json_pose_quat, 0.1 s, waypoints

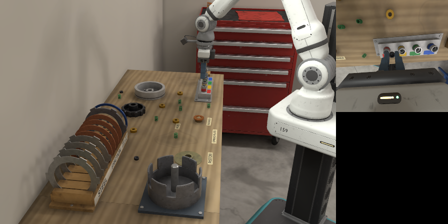R 99 -458 97, 1 0 -100, -85 -53 -1, 14. Base. Camera 1360 407 666, -69 -58 -44, -64 76 0
{"arm": {"position": [0.099, -0.458, 0.097], "rotation": [0.001, -0.875, 0.484, -0.006], "gripper": 0.014}, "base": [0.000, 0.000, 0.000]}

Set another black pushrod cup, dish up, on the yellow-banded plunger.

{"arm": {"position": [0.070, -0.467, 0.097], "rotation": [-0.002, -0.875, 0.484, -0.004], "gripper": 0.000}}
